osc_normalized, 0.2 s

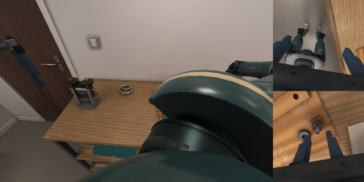R -64 -739 115, 1 -1 -100, -91 -42 0, 32. L 351 -32 445, 0 0 -100, 0 -100 0, 110. Base. Head -54 41. Camera 78 -68 574, 44 -61 -66, -81 -58 0

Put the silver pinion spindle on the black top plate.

[0.001, -0.002, -0.051, 0.000, 0.000, 0.000, 0.41, 0.000, 0.000, 0.000, 0.000, 0.000, 0.000, -1.00, 0.000, 0.000, 0.000, 0.000, 0.000]
